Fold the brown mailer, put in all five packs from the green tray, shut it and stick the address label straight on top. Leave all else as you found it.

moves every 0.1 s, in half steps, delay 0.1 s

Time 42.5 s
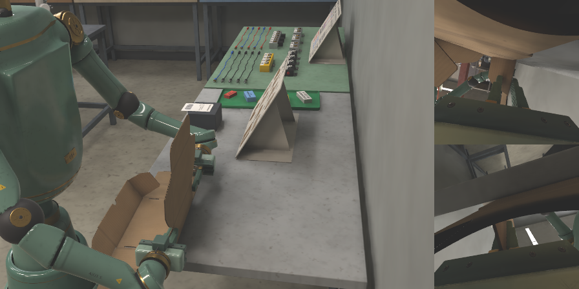C527 R468689498519509598402498520003e398644450 L473691554479528406598502479033e419653623

L511480591531502493529
L508476583523502494500
R500500500501502498500 L508474576516502495529
R499496493503510499500 L508480572513502496500
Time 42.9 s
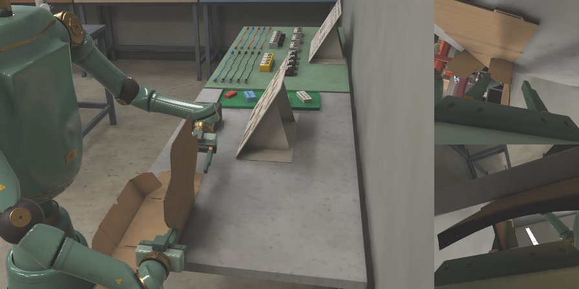C527 R468689498520509598402498520003e397644450 L475687573481549415598502479081e418646639

R499492488504518497500 L509488574513502496515
R498492483506524497500 L515498587518504496500
R497494480509526496500 L522512597519504494500e511474522
R498496478509526496500 L517538575516502495500
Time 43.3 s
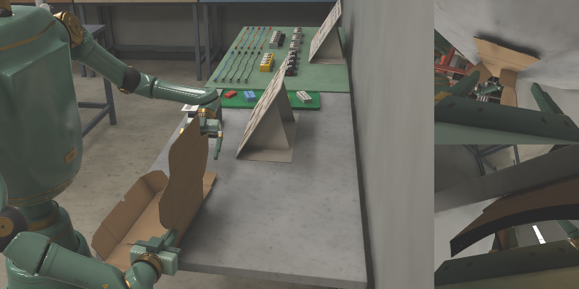C527 R468688495533506594406498534003e390646447 L478686591481559422597501477110e419640648

R500496482506522497500 L508560540511500497500
R499498488504514497500 L501564512
L497554496
L497532494
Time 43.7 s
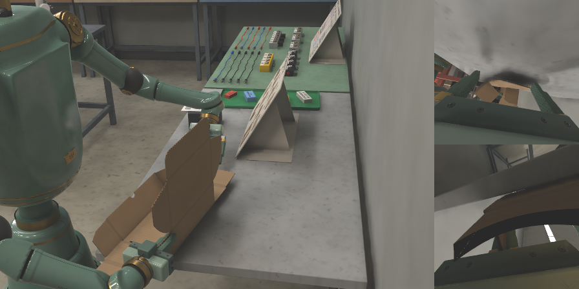C527 R468688492545503589411498546003e381649445 L480697599482564425597500477110e421640647

hold
hold
hold
L487500482
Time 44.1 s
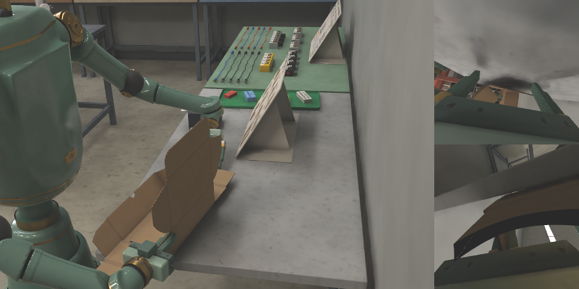C527 R468688492545502589411498545003e381649446 L480700599482564425597500477110e421641644

L471498460
L461492450499498497500
L459484449499498493500
L461468455497498485500
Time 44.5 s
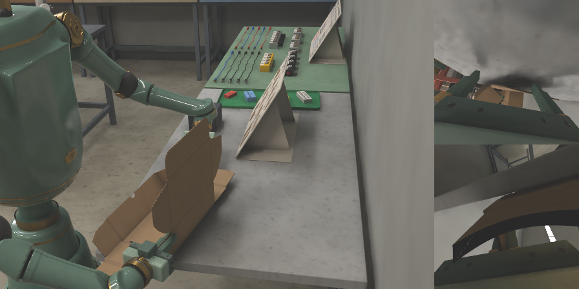C527 R468688492545503589411498545003e381649445 L474699591484565426598499478110e416643646

L460452459491498477500e434508527
R500500504498500499500 L458450460489496474500e426510520
R500504504491502500500 L459456454487494473500
R502508505489502499500 L458464446487492473500
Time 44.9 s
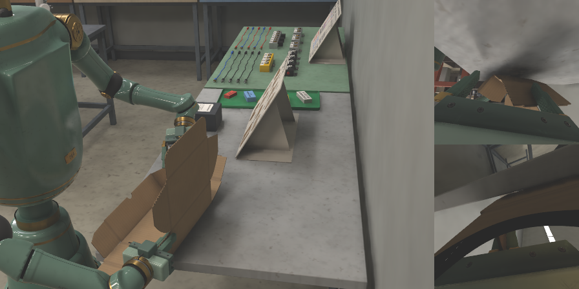C527 R468688492544504590410498544003e381649445 L465690581497562422597481482110e402645652

R502508505489502499500 L461474441488490476500
L468482440490490481500
L477488441491490486500e454528463
L498494443493492492500e482530457
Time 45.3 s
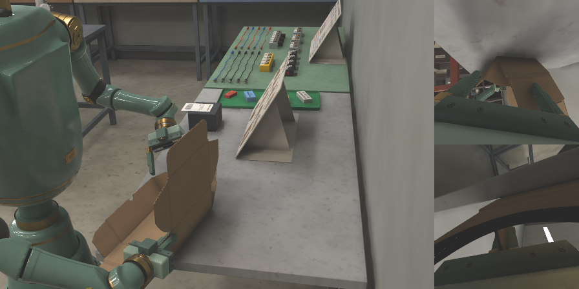C527 R468689493545509589411501545003e380648444 L457685569513555417593464491110e388649650

L521496448497496494500e513526457
L539500455e538520461
L546500459503502499500e553514464
R499500502 L536500458510508498500e558510467
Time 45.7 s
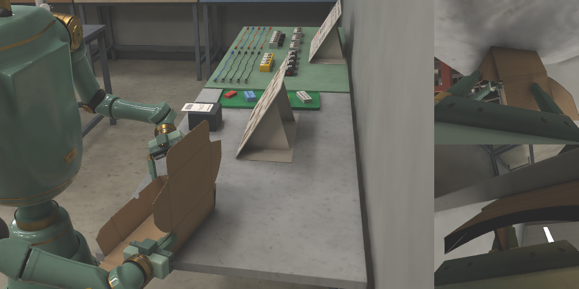C527 R468689493545508589411501546003e380649444 L463685558517553417592461494110e389654641

L518500453519518494500
L498504452532526494500
L485508456546532495500
L483510473552536491500
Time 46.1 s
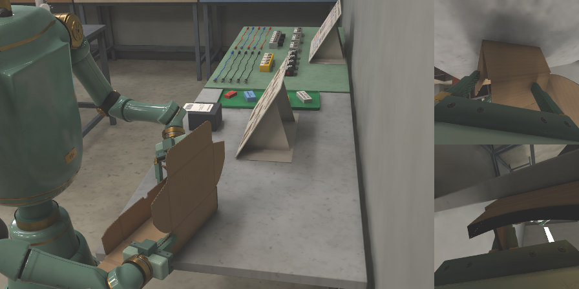C527 R468689492546508588411501546003e380649444 L466685549507567426588461473110e402655635

L486514493551542488500e573482473
L490514515550548483500
L494510529547554479500
L506508528542558475500
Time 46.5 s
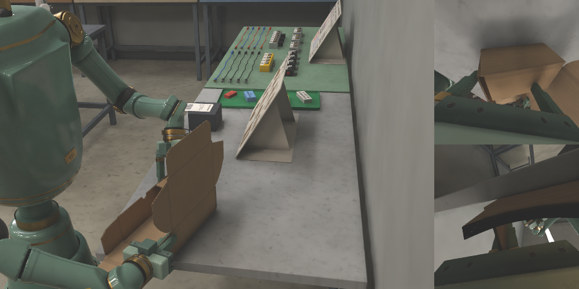C527 R468689493546509589411501546003e380649444 L464687549499589455569468435110e418651630

L519508524535558471500
L527508517531558467500
L531506510529558466500
L532504499523560465500
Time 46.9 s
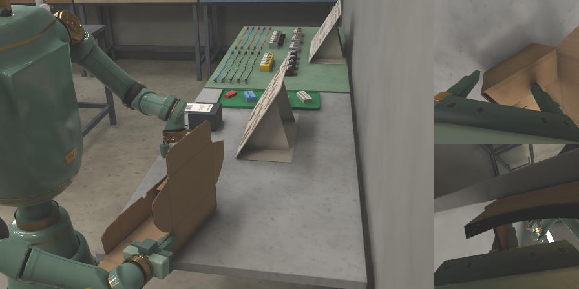C527 R468689493546509589411501546003e380649444 L468689554507597479527478407110e427646627

L535502489519562465488
L533502484515562463500
L533502484513560462488
L527506483510548464500
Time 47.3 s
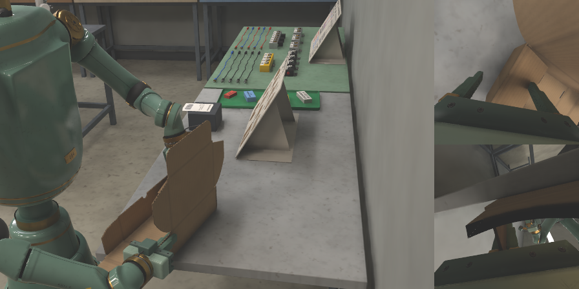C527 R468689493546508589411501546003e380649444 L476689551525596484477490403087e430645625

L521514486506536467485
L511526492500520475500
L504534500497506485480
L505534503
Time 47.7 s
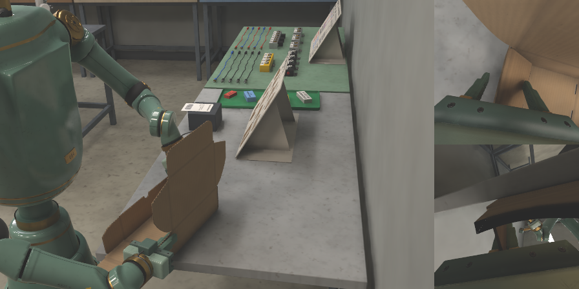C527 R468689493546508589411501546003e380649444 L480693548540589479454500411058e429645626

L510526503498498499475
L506514501
hold
L499500502500500500497
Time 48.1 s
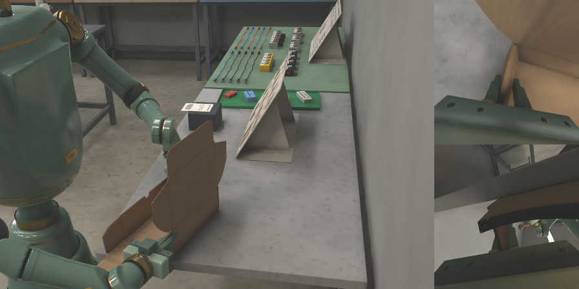C527 R468689493546508588411501546003e380649445 L481697549541589479454500411027e428646626

L499500502500500500473
hold
hold
hold
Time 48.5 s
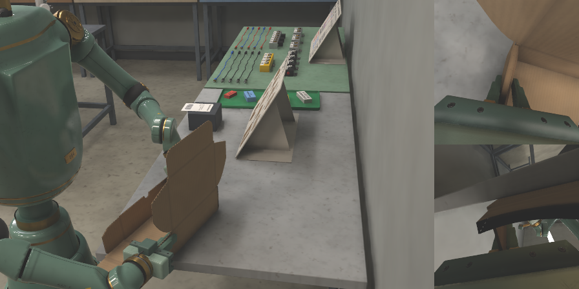C527 R468689493546508588411501546003e380649445 L481697549541588477454498411022e428646627

hold
hold
hold
hold
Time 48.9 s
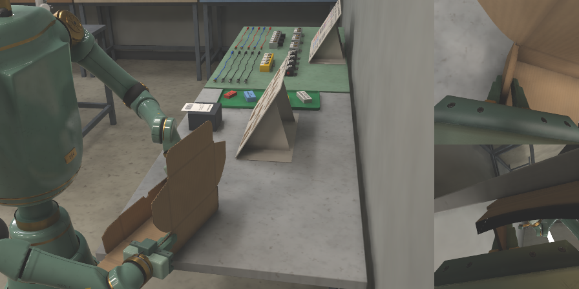C527 R468689493546508588411501546003e380649444 L481697549541588477454498411021e428646627

L502506505504500497518
L503510511
L504516509
L502518505
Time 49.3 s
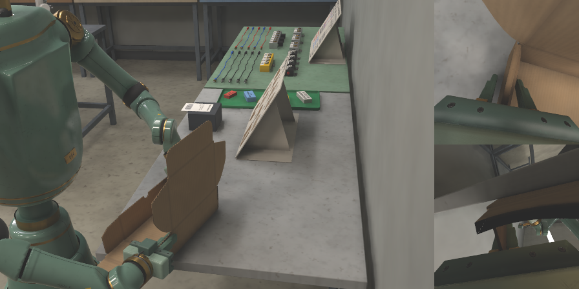C527 R468689493546508589411501546003e380649445 L481698550541588478454499411039e427646627

L499516502
L499512502
hold
L499508502500498500461
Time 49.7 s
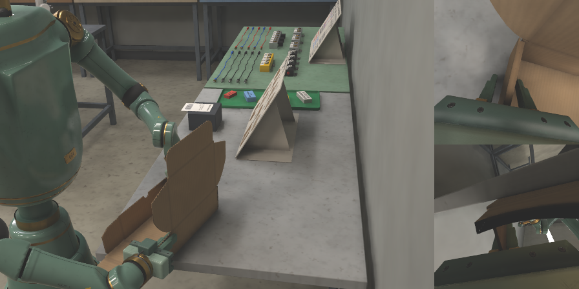C527 R468689493546508588411501546003e380649445 L481701550541588478454500411039e427646627

hold
hold
hold
hold
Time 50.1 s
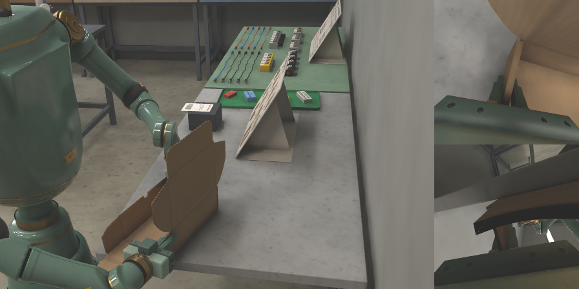C527 R468689493546508589411501546003e380649445 L481701550541589478454498411017e427646627

L504506505
L503504504
L503502504
L503498504
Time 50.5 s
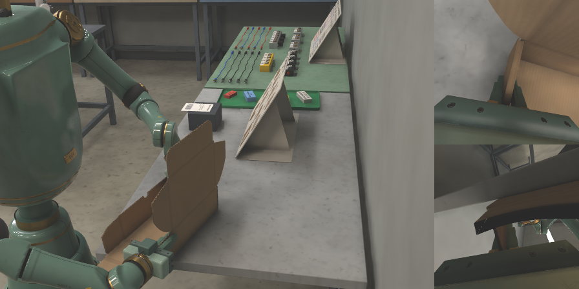C527 R468689493546508589411501546003e380649445 L481701550541589478455499411015e427646627

L503496504
L502494501501500498500
L502492501
hold
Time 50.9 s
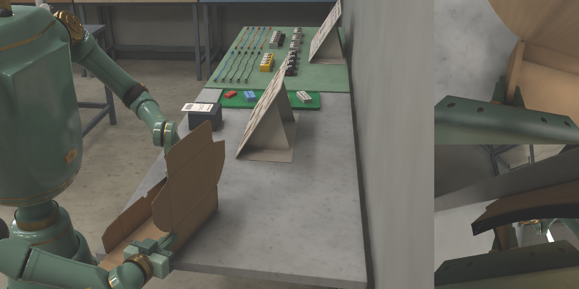C527 R468689493546508589411501546003e380649445 L481700550541589479454500411010e427646627

hold
hold
hold
L500498500497498501507
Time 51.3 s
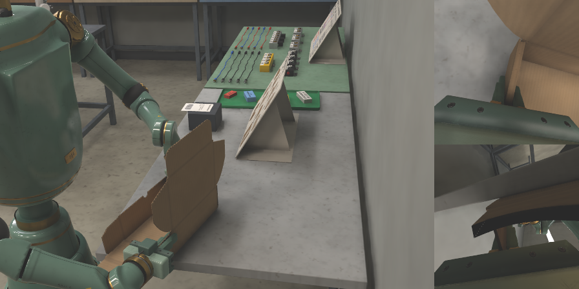C527 R468689493546508589411501546003e380649445 L481700551541589480454501411009e427646627

L498510499
L498522499
L497524501498498499507
L497528501
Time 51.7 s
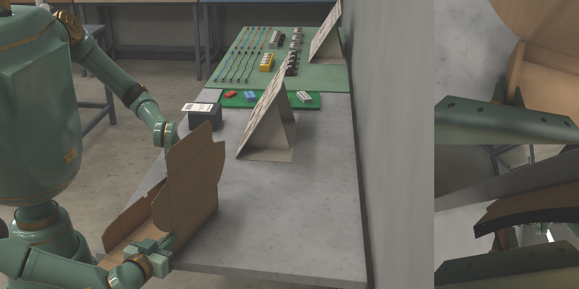C527 R468689493546509588411501546003e380649445 L481701550541589479454500411010e427646627

L497530501498500499507
L497530501499500497500
L497532501
hold
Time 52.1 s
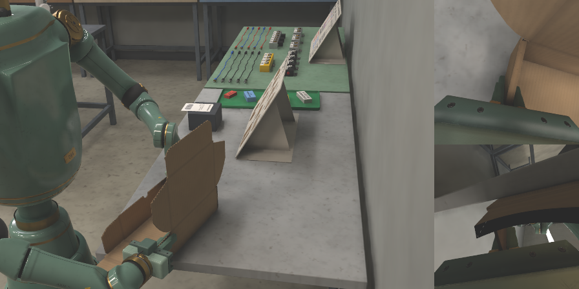C527 R468689493546509588411501546003e380649445 L481702550540589480454500411010e427646626

hold
L498530499497500496510
L500526500496500495503
L500520500497500494497
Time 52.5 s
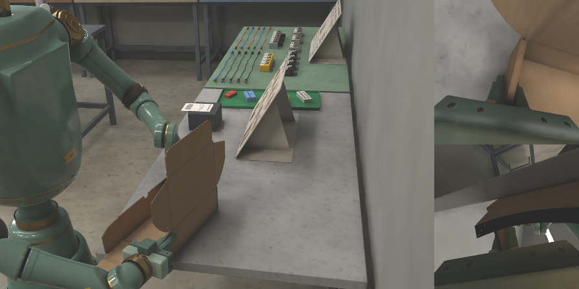C527 R468689493546509588411501546003e380649445 L481702550539590480454500411020e427647626

hold
L500520500
L499518502498500495497
hold
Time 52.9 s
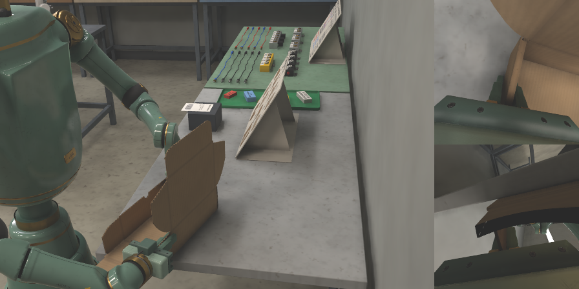C527 R468689493546509588411501546003e380649444 L481702550540590480454500411015e427647626

hold
hold
hold
R500500500500500500523 L500512500497500496486
L498506499
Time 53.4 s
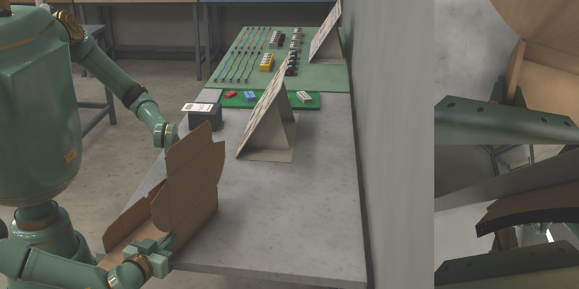C527 R468689493546509588411501546007e380649444 L481702550540589480454500411010e427647626

L498504499
R501500503498498499500 L495502502497498496500
R503500511498490499500 L483502511497490496500
R508500520500480500500 L469500524497482496500
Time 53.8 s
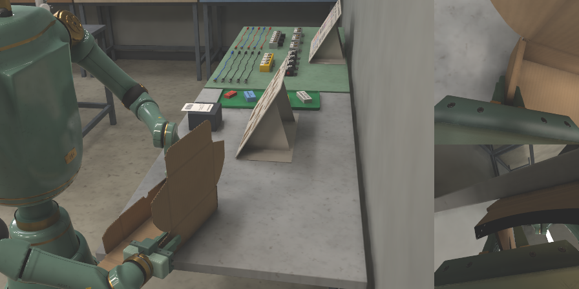C527 R468689494545509589411501545026e380649444 L481701551541589480455500411010e427647627

R512500529502472501500 L455500535499476497500
R514500534500468500500 L448502538498472499500
R512498533500470500500 L451502533498472499500
R508500524497476501500 L459502526500476500500
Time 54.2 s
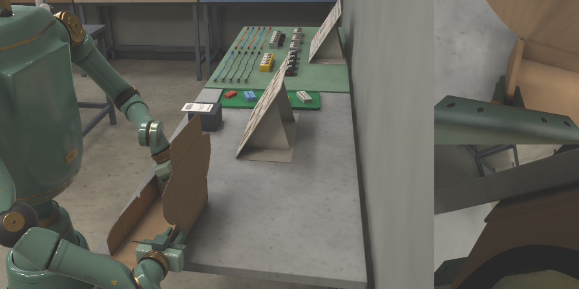C527 R471689500525508596403501525026e394646450 L471701558544589487473500404009e419650631

R497506494489488503500 L476502517501486498500
R485512463477498506500
R474512446461502509500
R469506448452502509500
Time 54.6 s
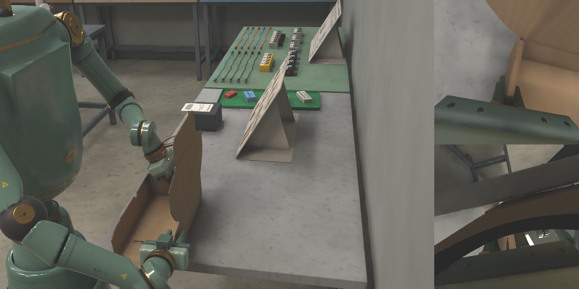C527 R470691496518521596402500518026e399642450 L467701561546589492481500402009e414652632

R457502475465500507500
R447500506485500503500
R451500533504500500500
R462498550517500498500
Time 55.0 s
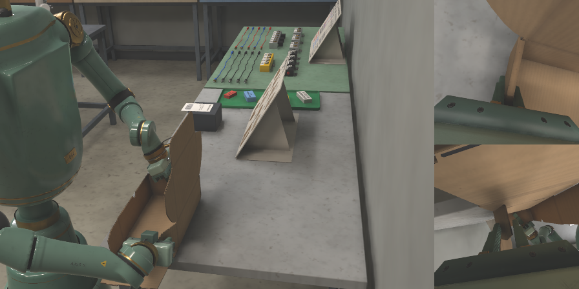C527 R460692493518541590402500519027e387639435 L467701561545589491479501402009e414652633

R479498566525498495500
R496498577532496494500 L501502494
R512498581532494494500
R522498575531492493500
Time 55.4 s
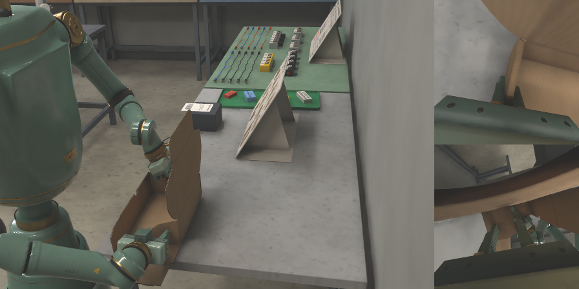C527 R459692502523524594403500524039e382644439 L467701563545589493482501402009e414651634

R528496560525490495500
R533498528515494497500
R522498514507496499500
hold
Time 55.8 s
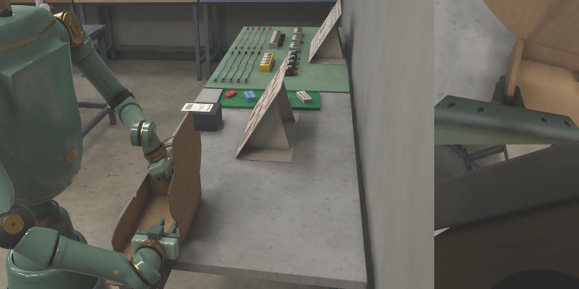C527 R465692512520509598402500520026e392648452 L467701561545589492481501402009e414652632

hold
hold
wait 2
R501500498
hold
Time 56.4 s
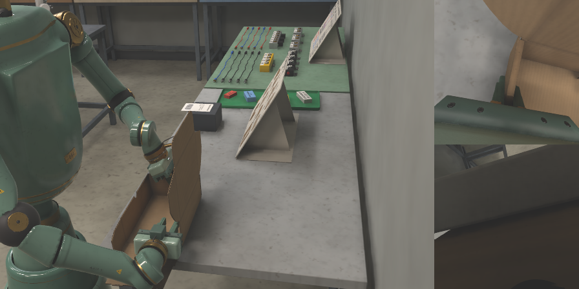C527 R465692512519509598402500519026e394648453 L467701561545589492481501402009e414652632

hold
R501498498
hold
hold
R484498483493500501500
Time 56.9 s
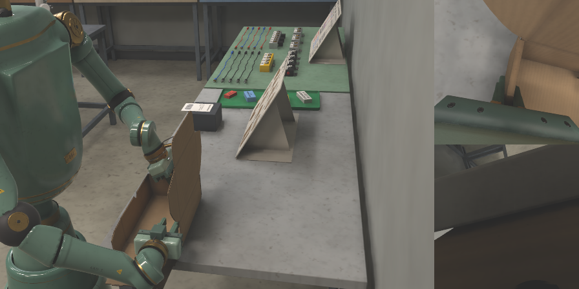C527 R465691512519509598402500519026e394648453 L467701561545589492481501402009e414652632

R466496462481500501500
R455496436468500506500
R450498419460500508487
R432500415461500505500
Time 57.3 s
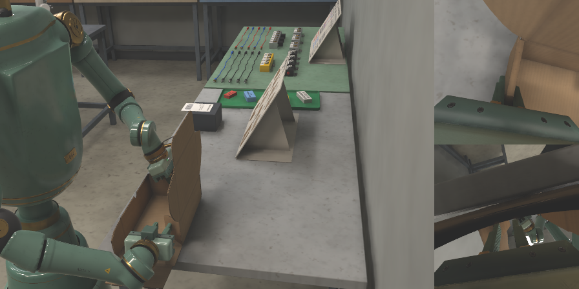C527 R459691504519522596402500519026e386645442 L467701561545589492481501402009e414652632

R413500421468500501483
R400500432476500499500
R394502447483498498495
R391504475489498499500
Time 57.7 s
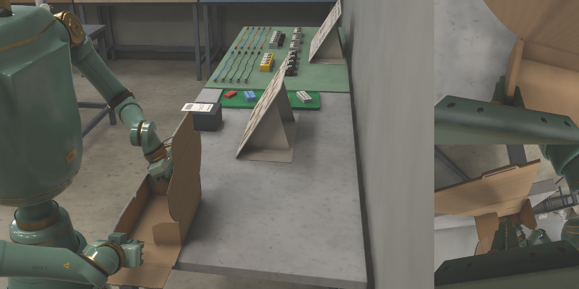C527 R442691487519546587402503520005e368633424 L467701561545589492481501402009e414652632

R397504503
R426502538500500500500
R463500562
R508500558
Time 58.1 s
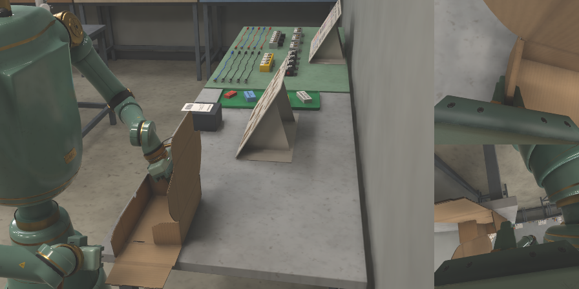C527 R421692488520550584402505520000e354625418 L467701561546589492481501402009e414652632

R544498541500498500500
R564496520
R568496508503500499500
R568496513507500499500
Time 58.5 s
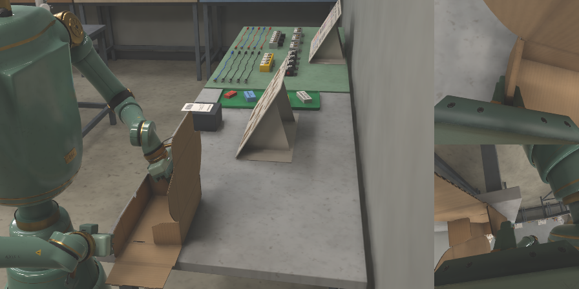C527 R428691497519550585402505519000e360631422 L467701561545589492481501402009e414652632

R564496524513500498500
R554496544518500496500
R541496555523500494500
R520498558525500495500
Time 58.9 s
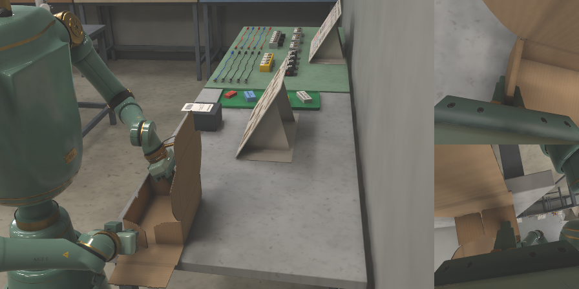C527 R441691502519541589402505519000e369638429 L467701561545589493483501402009e414652632

R499500558525500495500
R485502551521500495500
R480500539515500497500
R484500521
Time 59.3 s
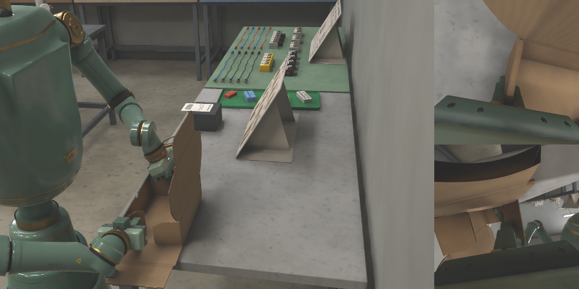C527 R443691514519524595402505519000e371646438 L467701561545589492481501402009e414652632

R492500507503500499500
R497500501
hold
hold
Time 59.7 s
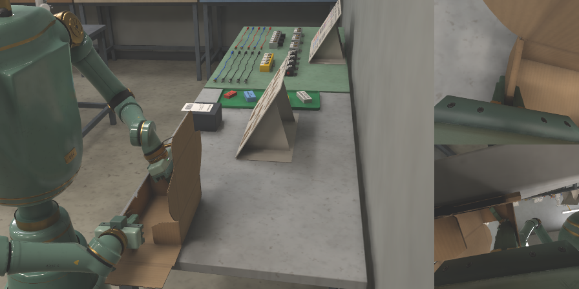C527 R441691516520521596402505519000e369648439 L467701561545589492481501402009e414652632

hold
R510502481492498503500
R520504454482496504500
R515504424468498506500
R503498409461504509500
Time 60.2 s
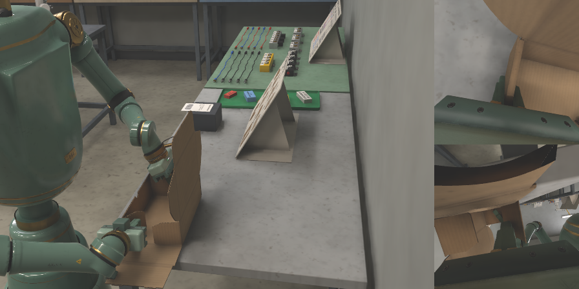C527 R443691510518530594402505517000e372645437 L467701561545589492481501402009e414652632

R496480417484528521500
R495462436516554529500
R494456452537568533500
R496454455547574536500
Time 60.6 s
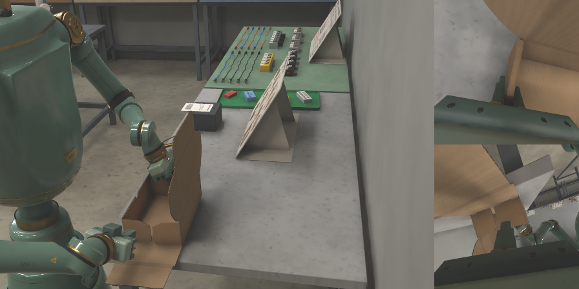C527 R442686493535537586410489542000e364635426 L467701561545589492481501402009e414652632

R503458456553574537500
R506464454555574538500
R511472454556572540500
R513478453557570541500
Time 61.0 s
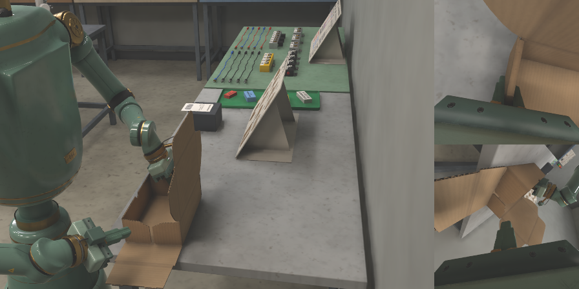C527 R443678484570522568450446568000e344634426 L467701561545589492481501402009e414652632

R515486454560568540500
R514492456562566541500
R516498456563564544500
R517504459563564544500
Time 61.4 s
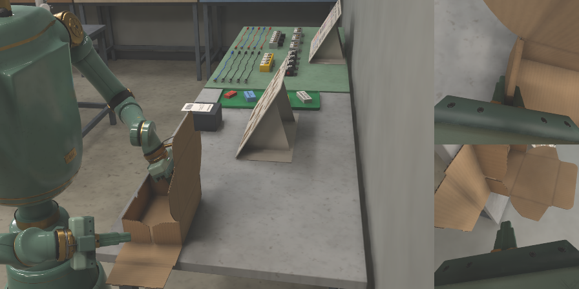C527 R446675474589523539503412547000e332636433 L467701561545589492481501402009e414652632

R517512464563562544500
R515516467565560545500
R513518471566558546500e510536537
R510522476566556546500e519538537
